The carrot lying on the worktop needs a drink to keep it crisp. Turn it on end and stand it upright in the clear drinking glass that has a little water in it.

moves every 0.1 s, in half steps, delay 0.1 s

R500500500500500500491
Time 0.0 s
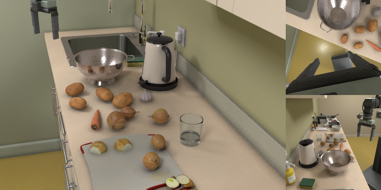C525 R403626659500600500578500438110e389559638

R506500495497498499500
R516500488496494497483
R534498473490486494500
R550498456485478492474
R563494446480474490500
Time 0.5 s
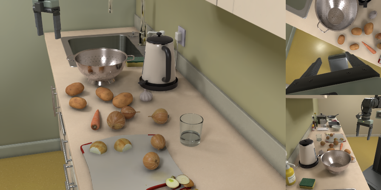C525 R409626653504600493584493446084e393559637

R568492442477472489491
R567488440474470492500
R566486438472472493491
R566484438473472495500
R563480437471472496491
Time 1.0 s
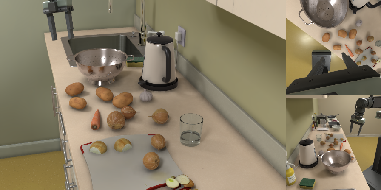C525 R425623639514596475593479470066e400559635

R561476438470474497500
R561474436469476499491
R557472438470476501500
R554468437469476504494
R552466438467478505500
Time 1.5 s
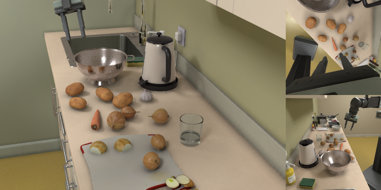C525 R443616620522585453597476502042e411559632

R552464438468480506500
R549462439467482509500
R545458441465482510500
R542458445468484511500
R539458446468486513500
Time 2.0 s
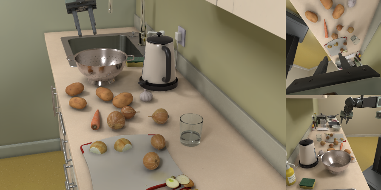C525 R454607605525572435597488523042e419559630

R531464457474488510500
R519472471481492507500
R508484485489496505500
hold
hold
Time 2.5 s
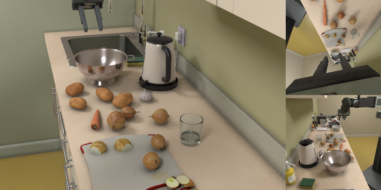C525 R460601597524562426595501531042e426559629

R500498500
R500500500
R500506500e501508502
R500516500e501518502
R500526500e501526502
R500532500e501534502
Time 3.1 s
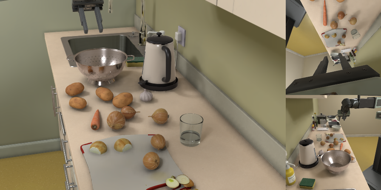C525 R460604597524562426595500531042e426562629

R500540500e500538500
R500546500e502544499
R500554500e501546497
R500556500e502544495
R500554500e501544497
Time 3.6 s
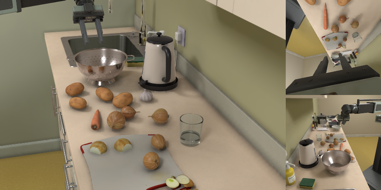C525 R460616597524563426595500531042e426574628

R500548500e500544500
R500550500e500544500
R500550500e500544500
R500550500e500544500
R500548500e500544500
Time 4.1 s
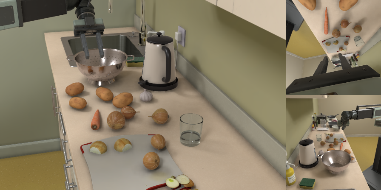C525 R460628597524563426595500531042e426584628

R500548500e500544500
R500550500e500544500
R498550501e500544500
R500550500e500544500
R500550500e500544500
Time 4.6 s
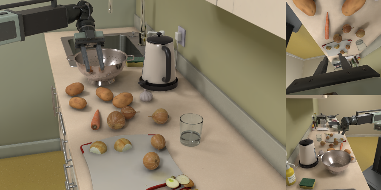C525 R460641597524563426595500531042e426599628

R500550500e500544500
R500548500e500544500
R500548500e500544500
R500552500e500544500
R500550500e500544500
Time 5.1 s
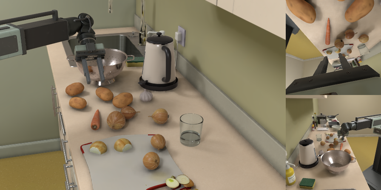C525 R460654597524563426595500531042e426611628

R500550500e500544500
R500548500e500544500
R500550500e500544500
R500550500e500544500
R500550500e500544500
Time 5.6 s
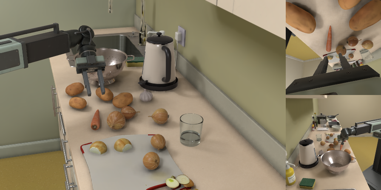C525 R460665597524563427595500531042e426621628

R500548500e500544500
R500544500e499544503
R500538500e498544505
R500530500e497536504
R500518500e499522503
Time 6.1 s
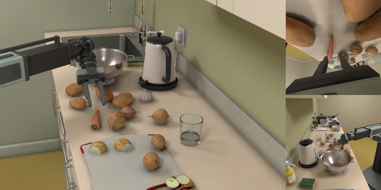C525 R460677597524562426595500531042e426634629

R500508500e500510500
hold
hold
hold
R498506496503508501500
R499516494507516501500
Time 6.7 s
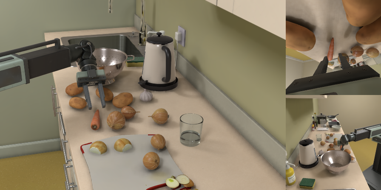C525 R460679597522563425596500529042e427637629

R501530493517518503500
R499540494522518505500
R498534496522512505500
R500524500515506504500
R500512500507502501500
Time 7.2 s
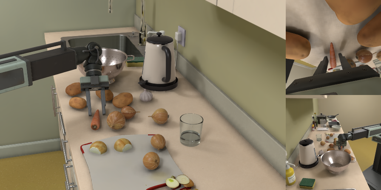C525 R460686595511575434599500517042e433636623

hold
hold
R501500502502498499460
R499500503502500499460
R498500501500500500460
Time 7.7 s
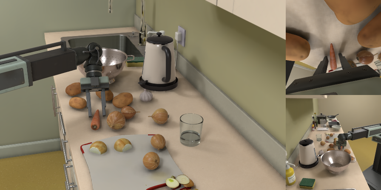C525 R460687596512575435599499517042e433637623

R500500500
hold
R500500500500500500479
hold
R500500500
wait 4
R500498500
R500488500e500488500
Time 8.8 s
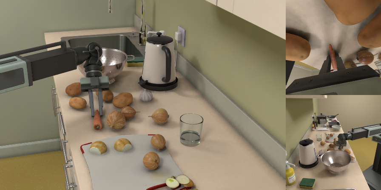C525 R460687596511575435599500517020e433637623

R500472500e500472500
R500456500e501460502
R500446500e500456504
R500440500e499454507
R500444500e498456505
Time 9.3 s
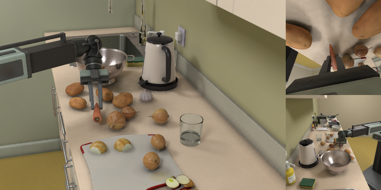C525 R460678596511575434599500517020e433629623

R500444500e499456503
R499448498e500456500
R499450498e500456500
R500448500e501456502
R500448500e501456502
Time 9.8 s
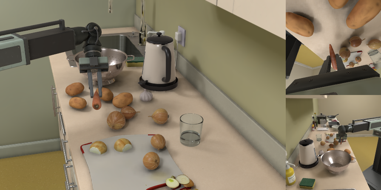C525 R460664596512574434599500517020e433614623

R500448500e501456502
R500454500e499456498
R500466500e500460496
R500482500e500478496
hold
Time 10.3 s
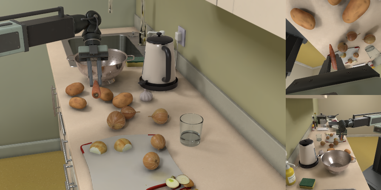C525 R460654596511575435599500517020e433604622

R500500500
hold
hold
R507496497500502496500
R517494490499502487500
R531490481499504478500
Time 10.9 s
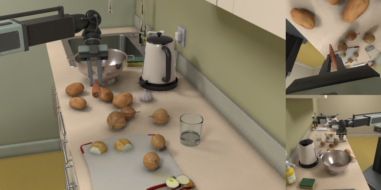C525 R460654595512575435599498516020e433604622

R541486474499506470500
R548482471501508464500
R550482470504508463500
R551482472506506462500
R551482472509504463500
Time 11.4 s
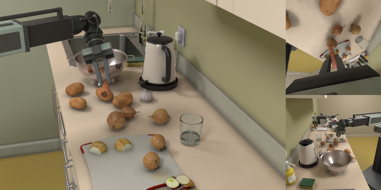C525 R471651589528570434595472510020e433604617

R548484471512504464500
R549484473513504463500
R547484473516504464500
R546484476520504466500
R545486474520502468500
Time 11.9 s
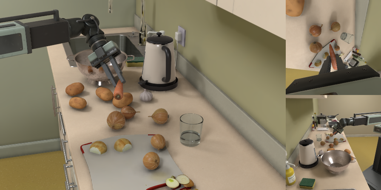C525 R486647580550564441579438500020e432604604

R546486476522502467500
R546488476523502469500
R544486477526500470500
R544486475527500474500
R543488478528500476500
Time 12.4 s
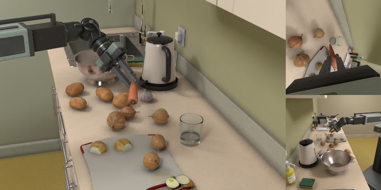C525 R497644574565559453560422484020e432604593

R543488480531500477500
R543488478534500478500
R543490478533500480500
R541490479534498482500
R541490479534498484500
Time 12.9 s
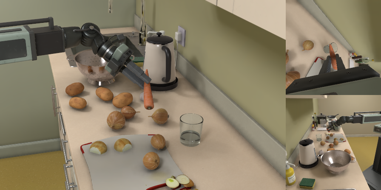C525 R510641568578555471542419458020e435604575

R540490477536498487500
R541492479537498489500
R541492479538498491500
R539492479537498494500
R537492480538498496500
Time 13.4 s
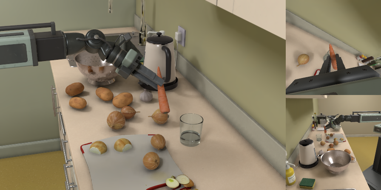C525 R520639562584553490535432435020e440604562

R539492479539498497500
R539494479538498500500
R539494479538498502500
R539496479537498504500
R536496478537498504500
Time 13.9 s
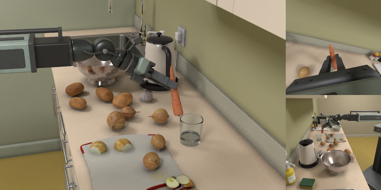C525 R531638557585551510535459416020e449604546

R537496480537496507500
R535496481537496509500
R532498483534498511500
R524498486524498509500
R515498491516498506500
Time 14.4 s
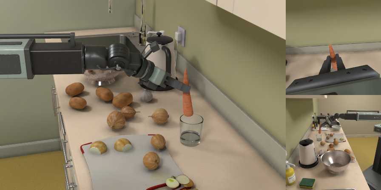C525 R541638551581551531539494408020e462604529

hold
hold
R500498500
hold
R500500500
R500508500e500508500
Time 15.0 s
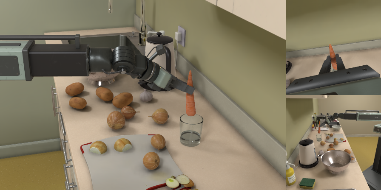C525 R542638550580550534540499408020e464604527

R500522500e500522500
R500538500e500536500
R500550500e503544501
R500558500e505546502
R500556500502500499500e504544500
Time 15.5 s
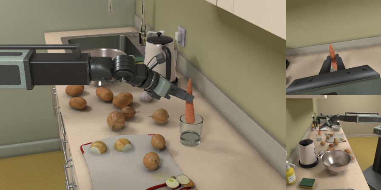C525 R542648550579551533539499408020e464613528

R500552500e502544499
R500550500e500544500
R498548501e500544500
R498542501e497544499
R500530500e495538498
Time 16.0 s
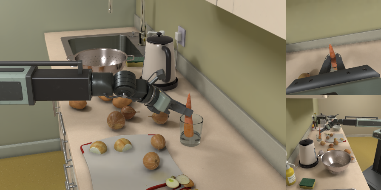C525 R542660550579551534540499408020e464626528

hold
hold
hold
hold
R499500498
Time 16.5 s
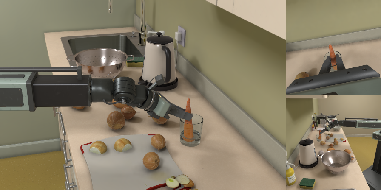C525 R542662550580550534540499408020e464628527

R494500496
R490502494497500499531
R493502494
R498500496
hold
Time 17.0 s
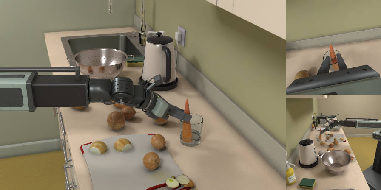C525 R541662549580551533540498408043e463628527

R500500500
hold
R497500499
R489498496
R481494491501500497500
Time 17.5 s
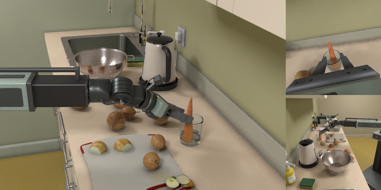C525 R540662549580550533540498408051e461628526

R461488483502500495500
R442484474504500494500
R426484469504500494500
R417486464504500494500
R414488463502500495500
